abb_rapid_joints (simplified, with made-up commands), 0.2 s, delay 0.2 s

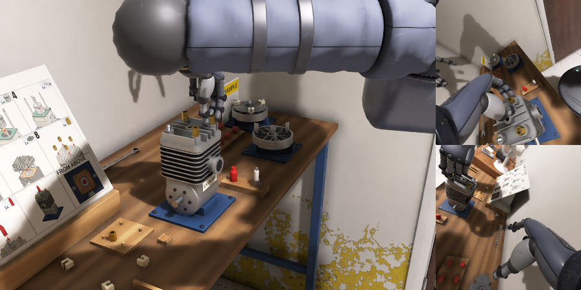R joints 107 57 -112 75 130 -61 -54, 601 -326 1093, 0 0 -100, 48 88 0, 96, tips 15 -12 123, 24 104 125, 7 106 125, -10 40 66, -21 39 59. L joints 93 24 -101 102 109 -47 -32, 431 -47 1018, 0 1 -100, 18 98 1, 19, tips 15 -30 125, 24 -64 125, 6 -64 125, -10 -40 66, -21 -39 59. Torso joints 755. Base. Camera 175 841 1380, 24 -88 -42, -97 -25 -1
T_ROB_R: MoveAbsJ [106.7,56.7,-111.6,74.8,130.0,-60.8,-54.2], v10, fine, tool0;
T_ROB_R: g_MoveTo 96.0;
T_ROB_R: Set_thumb [15.3,-12.1,122.7];
T_ROB_R: Set_index [23.6,103.6,125.1];
T_ROB_R: Set_middle [6.5,105.8,125.3];
T_ROB_R: Set_ring [-9.8,40.4,65.9];
T_ROB_R: Set_little [-21.0,39.3,59.4];
T_ROB_L: MoveAbsJ [92.6,24.3,-101.3,102.1,108.7,-46.8,-31.9], v10, fine, tool0;
T_ROB_L: g_MoveTo 19.0;
T_ROB_L: Set_thumb [14.6,-29.7,124.6];
T_ROB_L: Set_index [24.0,-63.9,125.3];
T_ROB_L: Set_middle [6.5,-63.6,125.4];
T_ROB_L: Set_ring [-9.9,-40.5,66.0];
T_ROB_L: Set_little [-21.4,-38.8,59.3];
Set_torso [755.3];
Set_base [0.0,0.0,0.0];

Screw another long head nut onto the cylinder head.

T_ROB_R: MoveAbsJ [106.7,56.6,-111.6,74.8,129.9,-60.8,-54.2], v10, fine, tool0;
T_ROB_R: Set_thumb [15.2,-12.2,122.7];
T_ROB_R: Set_index [23.7,105.3,124.4];
T_ROB_R: Set_middle [6.6,106.0,125.3];
T_ROB_R: Set_ring [-9.8,40.5,66.0];
T_ROB_R: Set_little [-20.6,39.3,59.3];
T_ROB_L: MoveAbsJ [97.9,26.0,-107.3,114.4,74.7,-40.2,26.6], v300, fine, tool0;
T_ROB_L: Set_thumb [14.7,-29.6,124.7];
T_ROB_L: Set_middle [6.5,-63.2,125.4];
T_ROB_L: Set_ring [-9.9,-40.4,65.4];
T_ROB_L: Set_little [-21.0,-38.8,59.2];
Set_base [0.1,0.0,0.0];
